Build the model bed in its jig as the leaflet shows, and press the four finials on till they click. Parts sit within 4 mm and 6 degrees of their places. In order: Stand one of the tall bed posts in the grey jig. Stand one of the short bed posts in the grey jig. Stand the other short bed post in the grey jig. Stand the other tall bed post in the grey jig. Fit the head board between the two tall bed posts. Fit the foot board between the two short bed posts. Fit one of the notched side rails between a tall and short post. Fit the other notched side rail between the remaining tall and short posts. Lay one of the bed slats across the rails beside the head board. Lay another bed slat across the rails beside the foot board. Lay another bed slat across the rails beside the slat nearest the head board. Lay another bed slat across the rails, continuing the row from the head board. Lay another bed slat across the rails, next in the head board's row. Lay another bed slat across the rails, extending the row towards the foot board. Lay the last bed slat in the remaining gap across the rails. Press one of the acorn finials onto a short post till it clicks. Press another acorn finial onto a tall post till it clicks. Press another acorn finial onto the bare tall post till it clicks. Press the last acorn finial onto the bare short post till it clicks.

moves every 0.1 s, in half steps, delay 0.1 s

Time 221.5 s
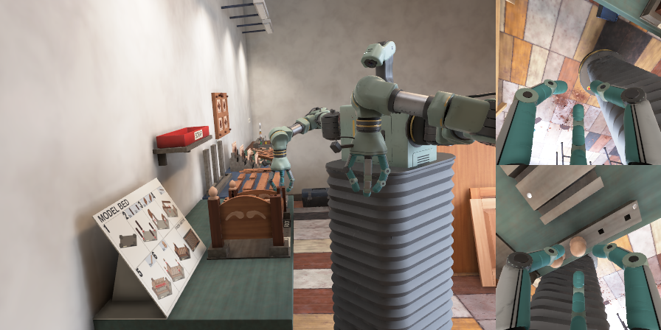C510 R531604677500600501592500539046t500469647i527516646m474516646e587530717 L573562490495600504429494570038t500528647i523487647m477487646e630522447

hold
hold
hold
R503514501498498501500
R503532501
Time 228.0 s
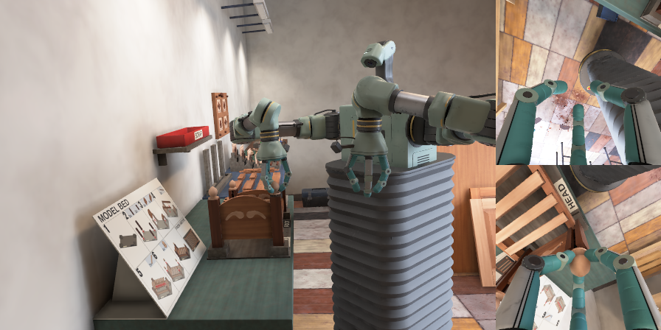C510 R517571544503600494540494408019t500486645i516510645m483511645e494529612 L573562489495600504429494570038t500528647i523487647m477487646e631522447

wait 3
R502498504
hold
hold
R502502504
R502510504
R501518502t500518490m533485477
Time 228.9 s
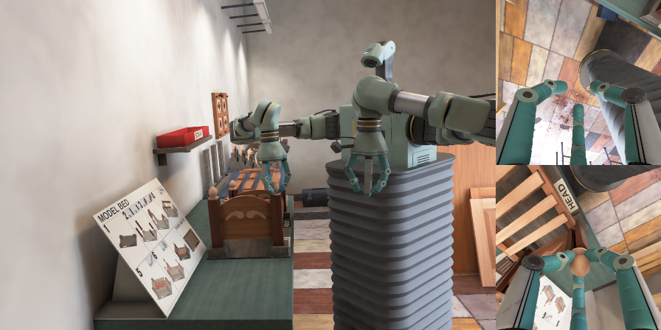C510 R517571544503600494540494408019t500486645i516510645m483511645e494529612 L573562489495600504429494570038t500528647i523487647m477487646e631522447

R501522502
R501524502
R501526502
R501526502t500521487i471483480m529483480
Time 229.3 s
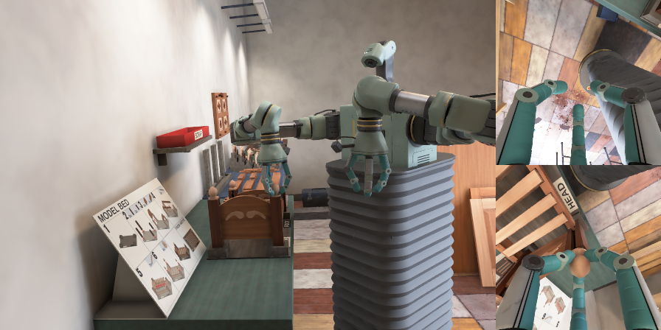C510 R517573544502600493540493408019t500486645i515509645m483511645e494531612 L574562489495600504429494570038t500528647i523487647m477487646e631522447

R501526502
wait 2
R501512502t500512494i484491492m516491492
R501500502t500501500i499500500m501500500
R501498502t500499500i501501500m499501500
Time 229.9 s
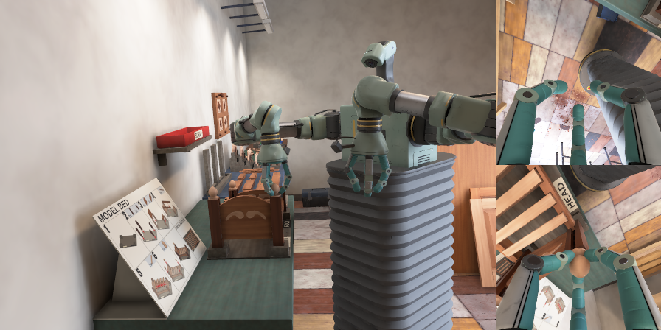C510 R517573544502600493540493408019t500485645i515509644m483510645e494531612 L573562489495600504429494570038t500528647i523487647m477487646e631522447

Rt500497500i502502500m498502500
Rt500496500i502502500m498502500
Rt500489501i506504500m494504500
R502496504t500487501i507504501m494504501
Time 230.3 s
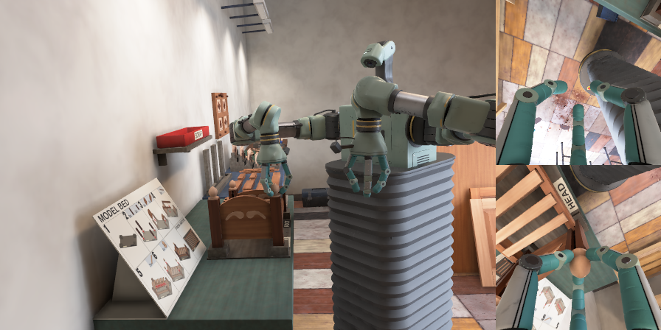C510 R517573543503600494540494408025t500483645i518510645m480511645e494530612 L573562489495600504429494570038t500528647i523487647m477487646e631522447

Rt500490501i505503501m496502501
hold
R501494502t500499501 L501494502
R501478502i501500501 L501474502
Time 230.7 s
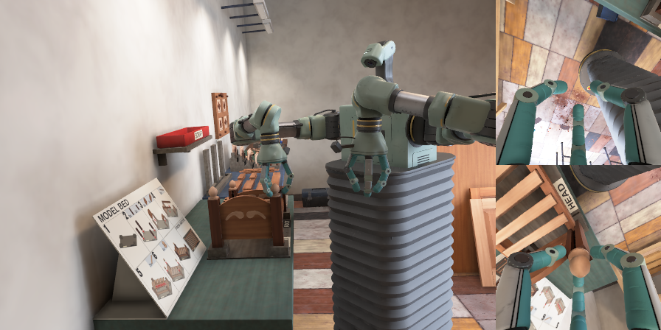C510 R517573544503600494540494408041t500471646i524514646m475515646e494530612 L573562489495600504429494570038t500528647i523487647m477487646e631522447

R502458504 L501450502
R504442503 L502436504
R504436503 L502438504
R503442501 L502458504
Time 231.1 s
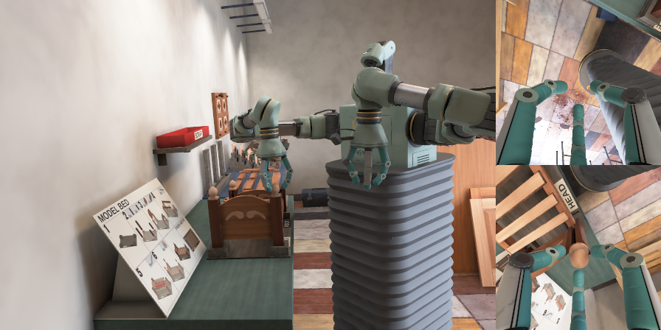C510 R517567544503600494540493408042t500471647i525514647m475514646e494526612 L573556489495600504429494570038t500528647i523487647m477487646e630518448

R501450502
R501468502
hold
hold
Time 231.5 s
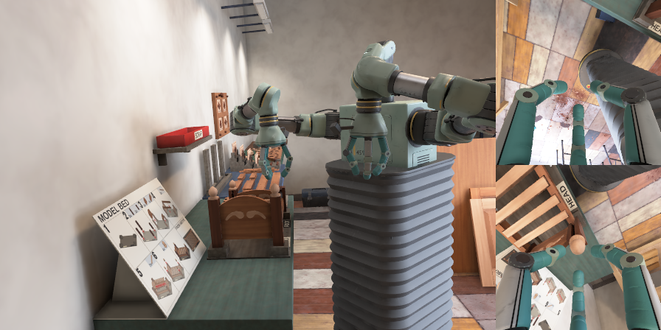C510 R517558544502600494540493408042t500471647i525514647m475514646e495520611 L573551489495600504429494570038t500528647i523487647m477487646e630514449

hold
R502498504
hold
hold
L500496504
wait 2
